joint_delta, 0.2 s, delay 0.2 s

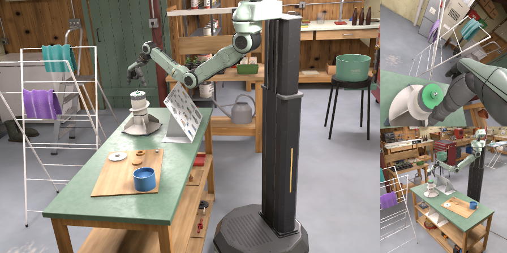R joints 52 50 74 0 -87 0, 569 -586 316, 0 0 -100, 62 -78 0, 82, tips 19 -13 147, 20 123 149, 8 53 91, -13 48 80. Torso joints 704. Base. Camera 888 1737 982, -25 -89 -39, -95 30 -7

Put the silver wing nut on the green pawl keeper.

R486510517487465529484t500512501i500488501m500500500r500500500 B500500500
